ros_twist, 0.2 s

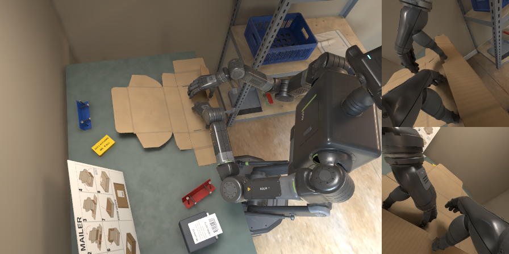R 458 -204 870, 20 8 -98, 89 40 21, 90, tips 15 -6 125, 21 99 125, 4 99 125, -12 100 122, -28 100 105. L 417 -122 817, 1 1 -100, -50 87 1, 93, tips 15 6 124, 21 -99 125, 4 -104 125, -12 -100 122, -28 -100 105. Base. Camera 429 550 1960, 3 -47 -88, -97 -23 9

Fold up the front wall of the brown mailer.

right_twist: {linear: {x: 0.002, y: 0.002, z: -0.044}, angular: {x: 0.00, y: 0.00, z: 0.00}}
right_gripper: {position: 0.075}
right_thumb: {thumb_x: 0.000, thumb_y: 0.000, thumb_z: 0.000}
right_index: {index_x: 0.000, index_y: 0.000, index_z: 0.000}
right_middle: {middle_x: 0.000, middle_y: 0.000, middle_z: 0.000}
right_ring: {ring_x: 0.000, ring_y: 0.000, ring_z: 0.000}
right_little: {little_x: 0.000, little_y: 0.000, little_z: 0.000}
left_twist: {linear: {x: -0.002, y: 0.000, z: 0.001}, angular: {x: 0.00, y: 0.00, z: 0.00}}
left_gripper: {position: 0.078}
left_thumb: {thumb_x: 0.000, thumb_y: 0.000, thumb_z: 0.000}
left_index: {index_x: 0.000, index_y: 0.000, index_z: 0.000}
left_middle: {middle_x: 0.000, middle_y: 0.009, middle_z: 0.003}
left_ring: {ring_x: 0.000, ring_y: 0.000, ring_z: 0.000}
left_little: {little_x: 0.000, little_y: 0.000, little_z: 0.000}
cmd_vel: {linear: {x: 0.000, y: 0.000}, angular: {z: 0.00}}
